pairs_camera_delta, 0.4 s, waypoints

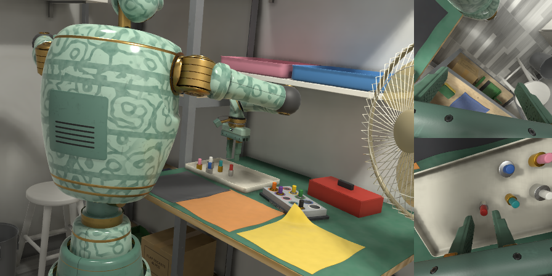R 98 71 1685, -10 97 22, -64 -23 73, 31. L -345 -113 1649, -8 97 22, -94 -15 30, 110. Base. Camera 519, 8 -97 -22

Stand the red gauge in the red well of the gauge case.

R: position x=-4 y=+33 z=+10 rotation rx=+0.4 ry=-0.4 rz=-0.1 | L: position x=+0 y=+0 z=+0 | base forward=+0 left=+0 turn_left=+0.0
